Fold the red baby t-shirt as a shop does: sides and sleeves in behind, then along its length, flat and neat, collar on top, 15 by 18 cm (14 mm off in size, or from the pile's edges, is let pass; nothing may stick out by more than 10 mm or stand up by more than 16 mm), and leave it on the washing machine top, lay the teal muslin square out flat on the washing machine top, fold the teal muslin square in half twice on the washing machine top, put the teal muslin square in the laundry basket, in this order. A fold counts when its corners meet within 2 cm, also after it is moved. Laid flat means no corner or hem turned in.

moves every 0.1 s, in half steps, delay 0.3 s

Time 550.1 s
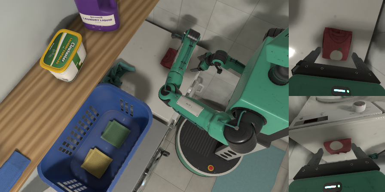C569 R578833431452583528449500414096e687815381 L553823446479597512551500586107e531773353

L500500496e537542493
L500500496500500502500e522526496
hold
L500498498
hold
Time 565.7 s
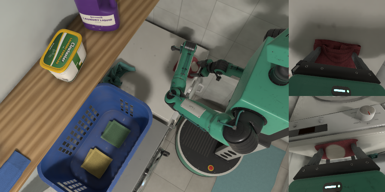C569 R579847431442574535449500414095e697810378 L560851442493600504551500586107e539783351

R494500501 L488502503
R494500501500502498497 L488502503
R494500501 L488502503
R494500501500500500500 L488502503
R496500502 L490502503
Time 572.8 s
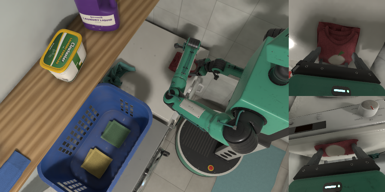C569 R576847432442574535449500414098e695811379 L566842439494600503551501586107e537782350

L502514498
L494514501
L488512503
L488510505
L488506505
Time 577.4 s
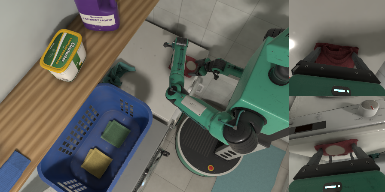C569 R576847432442574535449500414098e695811379 L551850448497600502551500586107e540779355

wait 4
R500488498500498498500
R502474496498498496500
R502462494497500494497
R504456494497500494500 L500498498
R507452493497500492503
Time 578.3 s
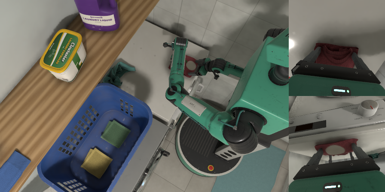C569 R576845432443575534449500414098e694812380 L551850448497600502551500586107e540779355

R509454493495500492500
R509460493495500492500
R508468495497500494500
R504480494
hold
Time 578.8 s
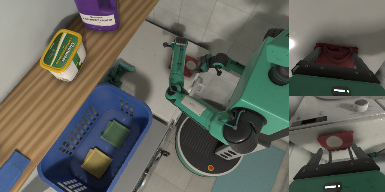C569 R578834431448580530449500414098e691814381 L550850448497600502551500586107e540779355

hold
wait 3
L500484498500500502500
L500470498
L502456498502500504500
L502452496503500506500
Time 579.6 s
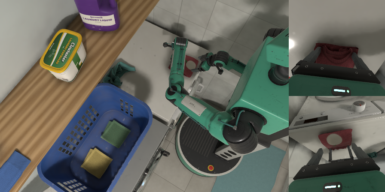C569 R579832431449581530449500414098e690814381 L551850448497600502551500586107e540779355

L506446495505500506500e474482494
L511446491505500508500
L517444489505500508500
L523446486505500508500
L525448484505500508500
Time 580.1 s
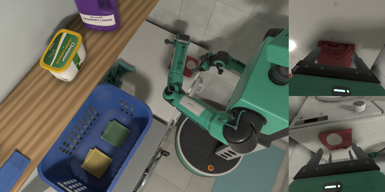C569 R579832431449581530449500414098e690814381 L552837447491599505551500586107e534775354

L528454482505500508500
L526462482503500508500
L521468484
L513482491502500502500
hold
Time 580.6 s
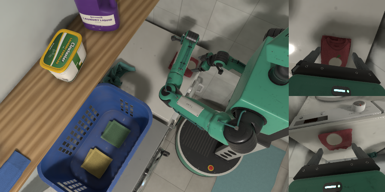C569 R579832431449581530449500414098e690814381 L557826444484598510551500586107e531773352

L500498496
hold
L500500498500500500489
R498498498 L498506500498502498500
R496500498500500500497 L492514503498502498478
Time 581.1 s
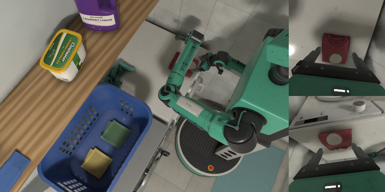C569 R579832431449581530449500414098e690814381 L559823443482598511551500586107e530773352

R494502496 L486522505496500496500
R494504496502500502500 L485528507497500494483
R494506498502502502497 L485532507497500494500
R492508497502502502495 L486534505497500494482
R492510499502500502500 L488534505497500492500
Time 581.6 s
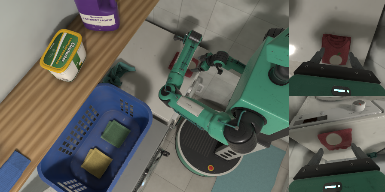C569 R578832430449581530449500414095e689814381 L557827444485598508551501586072e531774352

R492514499 L488536505497500492484
R492516501502500502500 L488536505497500492500
R492516501502500502496 L490536505497500494494
R494516501 L492534503
R494518501 L494532501500500500496
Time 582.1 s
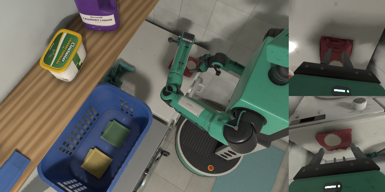C569 R576835431448580531449500414090e688814381 L553836446492600505552500586030e534776353

R494518501 L496526500
R496516502 L496520498
R498508500 L498512498
hold
R500498498 L502498498
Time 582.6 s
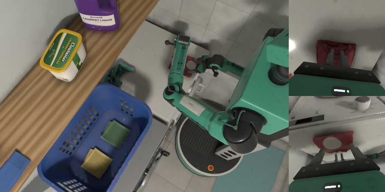C569 R573841432448579531449500414086e688815381 L551845447494600503552500586020e537778354

hold
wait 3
L500502498
L500504498
L502506496
L500506496
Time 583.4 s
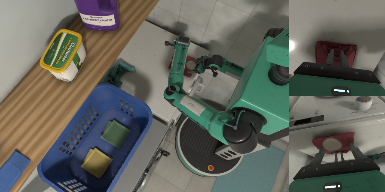C569 R573841432448579532449500414086e688815381 L551846447494600503552500586020e538778354

L500508498
L500508498
L500508498
L500508498
L500508498500500498500
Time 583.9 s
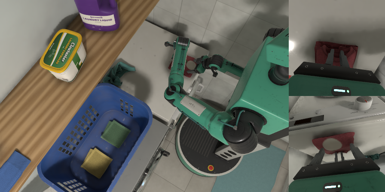C569 R573841432448579532449500414086e688815381 L551849447494600503552500586020e539779355

L502508498
L500506498
L500506498
L500506498
L500496498
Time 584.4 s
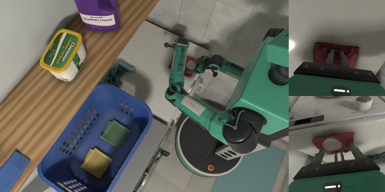C569 R573841432448579532449500414086e688815381 L551851447495600503552500586020e540779355

hold
L500500498
hold
L502498496
hold
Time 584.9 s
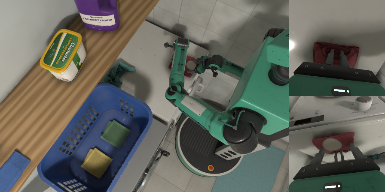C569 R573841432448579531449500414086e687815381 L551851448495600503552500586020e540779355

R500500498
R500502498
R500504498
R500504498
R500506498 L500500496502498502500
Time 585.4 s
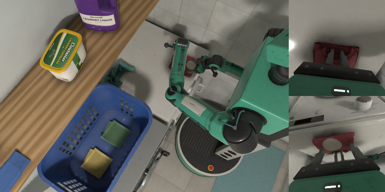C569 R573842432448579532449500414086e688815381 L551851447495600503552500586020e540779355

R500506498
R500506496
R500506496500500502500 L500500498
R500506498
R502506498500500500497
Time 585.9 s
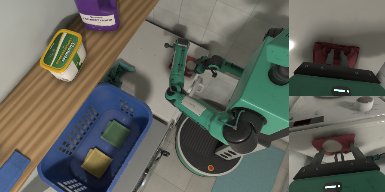C569 R573843432448579532449501414086e688815381 L551851447494600504551500586020e540780354

R504506496
R507506493
R507504493
R509502493
R509502493
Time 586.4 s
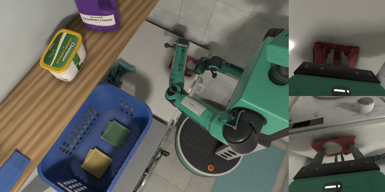C569 R573845432447579531449500414083e689814381 L551851447494600504551500586020e540780354

R508500495
R506500495
R506500495
R507500493
R506498495
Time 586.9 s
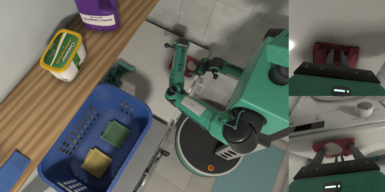C569 R575846431447579531449500414083e691813380 L551851447494600504551500586020e540780354

R504498494
hold
hold
hold
hold
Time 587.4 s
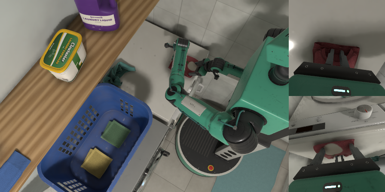C569 R576846430447579531449500414083e692812379 L551851447494600504551500586020e540780354

hold
R504490496
R506482495500502500505
R508474495
R508470495500500500503
R506464495500500498500
R507464493498500498504
R504464494498500498500
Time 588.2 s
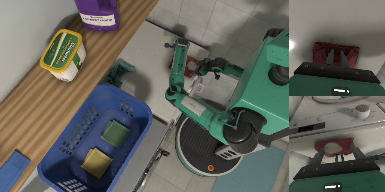C569 R578843429447579532448500414091e693812378 L551851447494600504551500586020e540780354

R504466496
R502470496500500498500
R500474496
hold
R500494498500500500503
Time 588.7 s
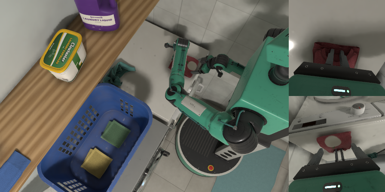C569 R579834429449580531448500414095e691813378 L551851447494600504551500586020e540780354

hold
hold
hold
hold
L498484498
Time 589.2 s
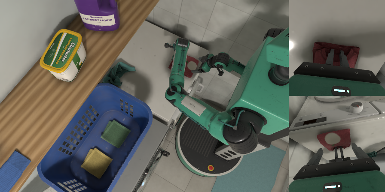C569 R579831429449580531448500414098e690813378 L551851447494600504551500586020e540780354

L498470500500502500507
L498456500
L500450498500500500524
L504444494502500504500
L509442493503500506525
L515442489505500508500
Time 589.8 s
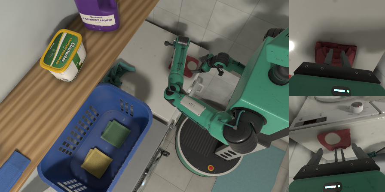C569 R579831429449580531448500414098e690813378 L551843448494600504551500586048e537777354

L519444486505500508522
L525448484505500508500
L527452484505500508514
L526458482503500506500
L521466484502500504500
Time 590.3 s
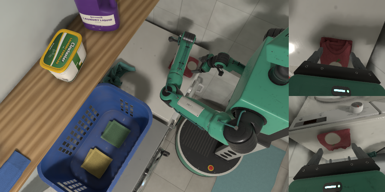C569 R579831429449580531448500414098e690813378 L555829445486599508551500586092e532774352

L515480489502500502500
hold
hold
hold
R502498504500500500493 L494506503498500500491
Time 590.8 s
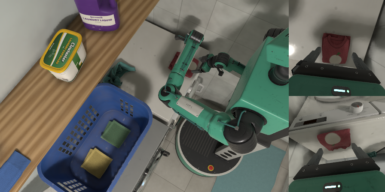C569 R579831429449580531448500414098e690813378 L559823443483598511551500586106e530773352

R501500510500500500483 L485512509498500498478
R501502516 L477518512498500496500
R500504518502500502489 L475520512498500496486
R498504520 L475524514497500494500
R499508518500500500488 L477528514497500494484
R499510518500500500500 L477530512497500494500
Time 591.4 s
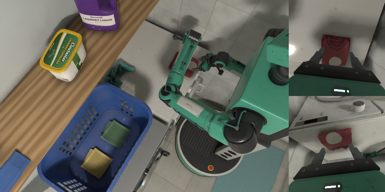C569 R579832431449580531448500414072e690814381 L556826445485598509551500586074e531773353

R499512518502498502488 L479532510497500494484
R497514516 L481534508497500494500
R497516512502500502492 L485536507498500496490
R495514510 L488536505498500496500
R495516508500500500496 L490534503498500496495
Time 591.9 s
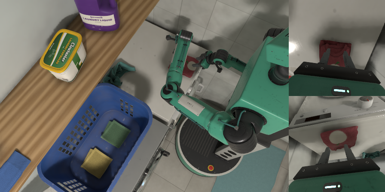C569 R578835437448580531449500414046e691814385 L549834449491599505551501586038e535774355

R494516505 L494532501
R494518503 L496532500500500500497
R496518502 L498530500
R498514502 L498524498
R498508500 L500512498
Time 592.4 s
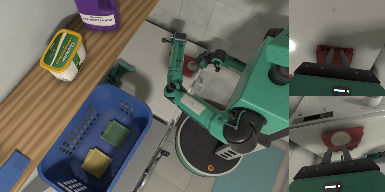C569 R577840440447579531449500414034e690815387 L547845451494600503551500586020e539776357

R500502498500500500497
hold
hold
hold
hold
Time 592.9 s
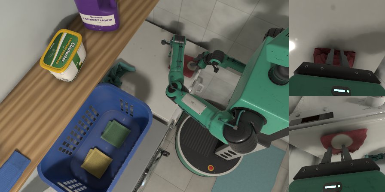C569 R576843440447579531449500414031e690815387 L546848451494600503551501586020e540777358

hold
L500500496
L500502496
L500504498
L502506498502498500500
L502508498
L500510496
L500508498
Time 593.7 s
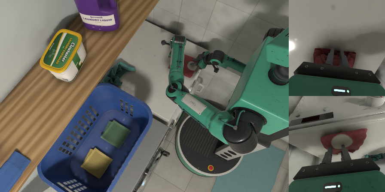C569 R576843440447579531449500414031e690815387 L547850451494600504551500586020e541777357

L500508498
L502506498
L500498498
L500498498
hold
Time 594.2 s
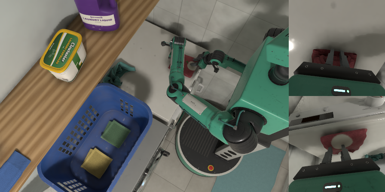C569 R576842440447579531449500414031e690815387 L546852451494600504551500586020e542778358

hold
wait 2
R502500498
R502502500
R502504500
R504504500
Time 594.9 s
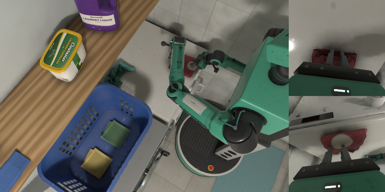C569 R576843440447579531449500414031e690815387 L546851451494600504551500586020e542778358

R504504500
R504504500
R504504498 L500500496500502500500
R504506496502500500500
R504504494
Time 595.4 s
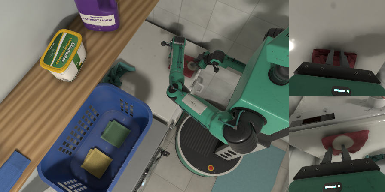C569 R577844441447579531449500414031e691814387 L546851451494600504551500586020e542778358

R506504495
R508502495
R508502495
R509502493
R507500493
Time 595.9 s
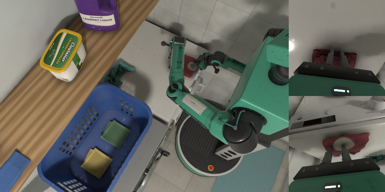C569 R578846440447579531449500414031e692814386 L546851451494600504551500586020e541778357

R507500493
R506500495
R506498495
R504498496
R502498496
